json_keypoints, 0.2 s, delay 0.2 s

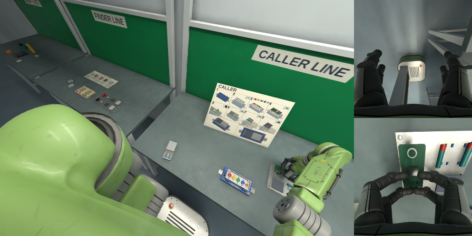R 574 -355 22, 0 5 -100, -100 0 0, 16, tips 18 -16 131, 18 16 131, -18 6 130, -18 -6 130. L 62 596 96, 0 0 -100, 99 -11 0, 126, tips 18 74 147, 18 -74 147, -18 -74 147, -18 74 147. Base. Camera 97 40 746, 53 33 -78, 52 -85 0
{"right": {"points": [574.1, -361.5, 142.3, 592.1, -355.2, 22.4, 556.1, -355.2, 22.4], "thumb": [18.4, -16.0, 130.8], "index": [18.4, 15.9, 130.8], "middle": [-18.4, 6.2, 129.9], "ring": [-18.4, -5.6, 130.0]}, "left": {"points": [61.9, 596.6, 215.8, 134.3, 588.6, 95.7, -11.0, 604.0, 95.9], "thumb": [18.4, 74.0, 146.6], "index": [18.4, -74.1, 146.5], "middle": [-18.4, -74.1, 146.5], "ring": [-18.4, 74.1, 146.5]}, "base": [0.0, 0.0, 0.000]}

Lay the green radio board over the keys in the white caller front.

{"right": {"points": [543.0, -322.2, 179.8, 553.7, -316.0, 60.0, 532.4, -315.9, 60.0], "thumb": [18.4, -11.7, 128.4], "index": [18.4, 9.1, 127.5], "middle": [-18.4, 1.0, 127.3], "ring": [-18.4, -0.3, 127.1]}, "left": {"points": [61.7, 596.5, 215.9, 134.3, 588.6, 95.9, -11.0, 604.0, 95.9]}}
